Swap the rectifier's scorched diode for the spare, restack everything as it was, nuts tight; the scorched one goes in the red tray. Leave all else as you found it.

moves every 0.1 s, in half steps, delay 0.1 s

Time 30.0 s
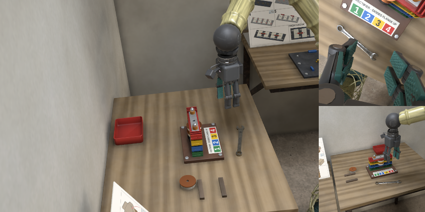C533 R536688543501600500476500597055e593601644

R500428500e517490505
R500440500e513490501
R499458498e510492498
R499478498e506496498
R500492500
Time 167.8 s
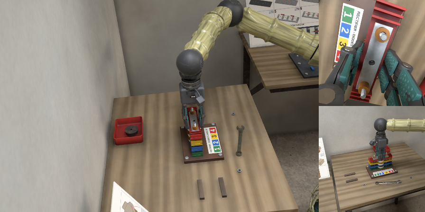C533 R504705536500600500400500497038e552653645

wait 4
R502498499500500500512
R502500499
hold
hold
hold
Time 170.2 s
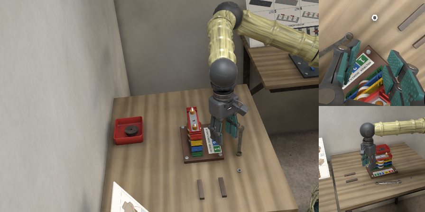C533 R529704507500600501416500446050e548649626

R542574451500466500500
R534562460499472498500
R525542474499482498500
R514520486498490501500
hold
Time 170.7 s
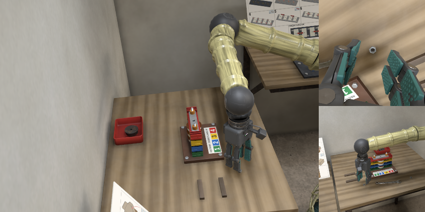C533 R538720497500600501431500427050e543656616

hold
R500502500500500500473
R500510500
R500518500500502500500e494518500
R500526500e494520500
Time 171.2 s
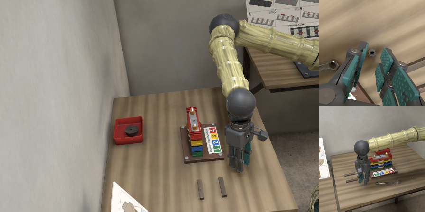C533 R538722496500600500432500427023e542656616

R500530500
R500526500
R500518500
R500510500
hold
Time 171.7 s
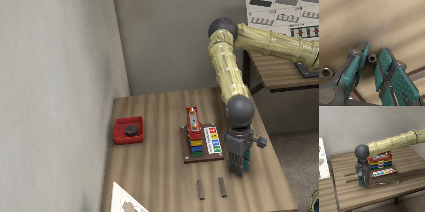C533 R538728497500600500432500427023e541660616

hold
R502500499500500500477
hold
hold
hold
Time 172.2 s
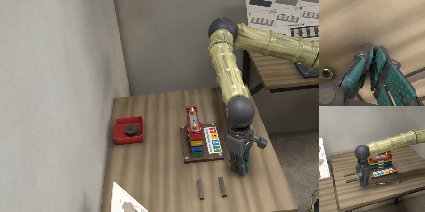C533 R538729497500600500432500427008e541660616

hold
hold
R498484501
R495464504500492500500
R478442516500464500500e505494519
R462430531500434500500e505502530
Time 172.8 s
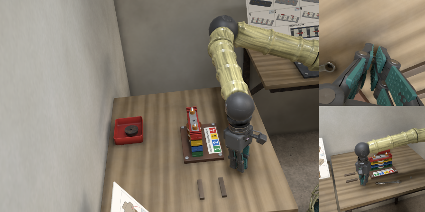C533 R537723497500600500436500423008e542658616

R451422541500418500500e507500536
R450418544503412501500e507496531
R449418542503414501500e506498528
R451422539501414502500e506496521
R449428542501414502500e506498521
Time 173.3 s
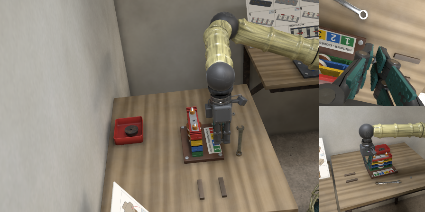C533 R524702508500600500508500400008e543658625

R448432545501412502500e504500518
R443454547503412501500e502508518
R436486551503414501500e498526524
R443510547500430500500
R464522530500456500500
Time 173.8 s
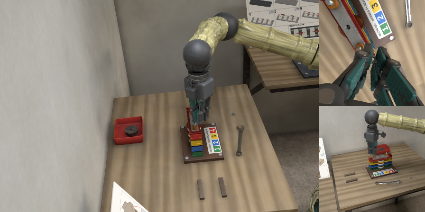C533 R508690521500600500578500437008e544661631

R485518512501480502500
R496510501
hold
hold
hold
R502502499
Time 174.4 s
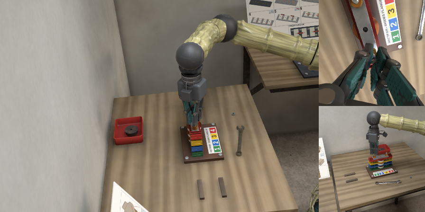C533 R505694524500600500586500448008e544664634

R502506499500498500500
R500510500
R500510500
R502510499
R502510499
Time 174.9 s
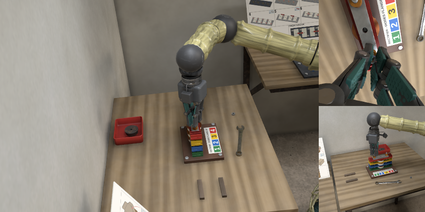C533 R505696524500600500586500449008e544665634

R500508500
R500504500
hold
hold
R500500500500544500500e499500498
R500500500500586500500
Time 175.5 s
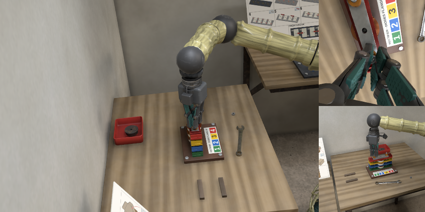C533 R505697524500600500586500449008e544665635

R500500500500600500500e506480500
R500500500500600500500
R500500500499600498500e506480500
R500500500500600500500e504486500
R500500500500602500500
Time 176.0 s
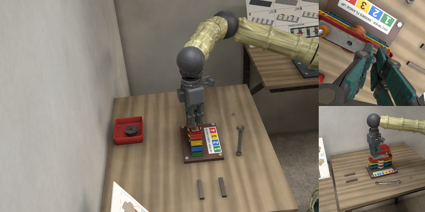C533 R505697524500600500515500401008e545661635

R500500500500602500500e509476501
R500500500500602500500e506482500
R500500500500604500500
R500500500500606500500e509478501
R500500500500606500500
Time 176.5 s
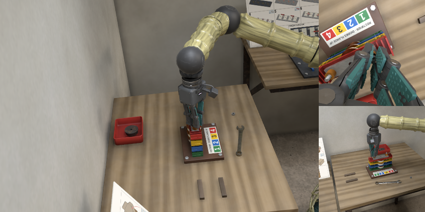C533 R505697524500600500427500432008e548655635

R500500500500606500500e510474498
R500500500500606500500
R500500500498604501500e513472500
R500500500500606500500e510478498
R500500500499606498500
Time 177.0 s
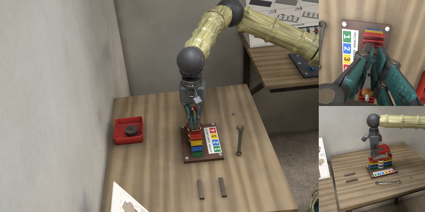C533 R505697524500600500403500525008e550648635

R500500500500606500500e514470497
R500500500500606500500
R500500500500606500500e515470494
R500500500500606500500
R500500500500606500500e514470493
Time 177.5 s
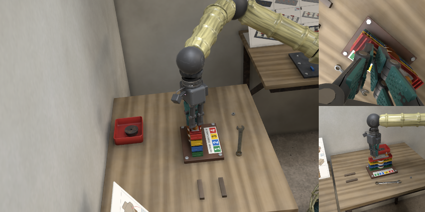C533 R505697524500600500469500595008e554640633

R500500500500606500500
R500500500500606500500e517466489
R500500500500606500500
R499500498500606500500e520464486
R499500498500606500500
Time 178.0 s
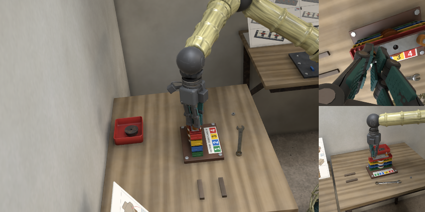C533 R505697524500600500563500577008e559630631

R500500500500606500500e522464485
R500500500500606500500
R500500500500606500500e525460480
R500500500500578500500
R500500500500534500500
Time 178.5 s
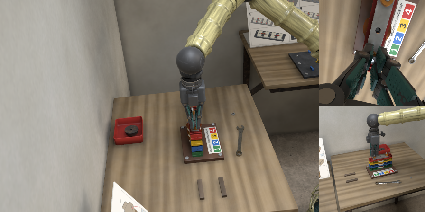C533 R505697524500600500599500488008e565620626

hold
hold
R500500500501500502511
hold
hold
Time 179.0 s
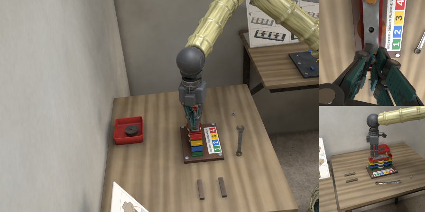C533 R505697524500600500596500473012e567618625

hold
R501500497500488500500
R501500497500450500500e484524514
R500500500500412500500
R499502503500394500500e472544523
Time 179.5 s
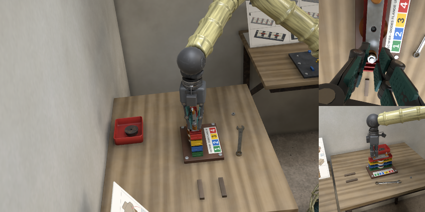C533 R505697524500600500599500489019e565620626

R502500499502392499500e473546520
R501500497502392499500
R499500498500392500500e478540515
R500498500500392500500
R500500500500392500500e479538512
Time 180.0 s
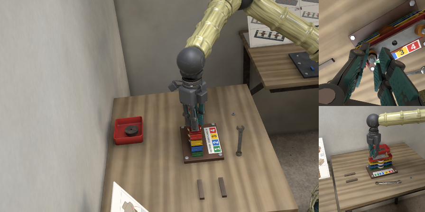C533 R505697524500600500562500578019e559631631

R501500497500392500500e480538509
R502500499500394500500e482536509
R501500502501398502500e484532508
R500500500501398502500
R501500497502396499500e485530501
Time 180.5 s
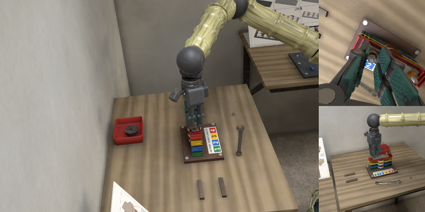C533 R505697525500600500467500594019e554640634

R501500497502396499500
R500500500500396500500e486532503
R500500500501396502500
R500500500501398502500e488528502
R501500497500398500500
